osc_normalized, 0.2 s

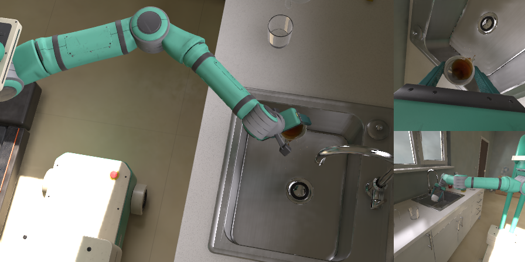R 136 -815 966, 31 -35 -89, -39 80 -45, 87. Camera -446 -751 2585, 31 13 -94, 19 -98 -7

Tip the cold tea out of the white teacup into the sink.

[-0.018, 0.024, 0.005, 0.003, -0.217, -0.077, -0.21]
